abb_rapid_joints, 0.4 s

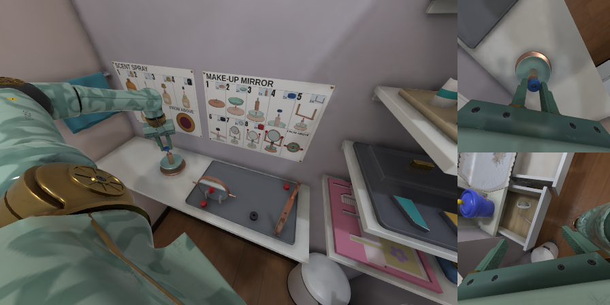R joints 109 22 -147 134 103 -88 86, 261 -271 953, -4 -54 -84, -75 57 -33, 110. L joints 35 101 -51 92 123 -83 -104, 311 612 1034, 1 0 -100, -86 52 -1, 25. Torso joints 410. Base. Head 42 41. Camera 106 57 1456, 56 51 -65, 67 -74 0
T_ROB_R: MoveAbsJ [109.0,21.5,-146.6,134.0,103.4,-88.2,86.3], vmax, fine, tool0;
T_ROB_R: g_MoveTo 110.0;
T_ROB_L: MoveAbsJ [35.0,101.2,-50.7,92.5,123.5,-83.3,-103.7], vmax, fine, tool0;
T_ROB_L: g_MoveTo 24.8;
Set_torso [410.0];
Set_base [0.0,0.0,0.0];
Set_head [42.0,40.8];

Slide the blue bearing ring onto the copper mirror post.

T_ROB_L: MoveAbsJ [35.0,100.1,-50.2,90.9,123.2,-84.0,-104.2], vmax, fine, tool0;
T_ROB_L: g_MoveTo 16.1;
Set_head [41.9,40.7];
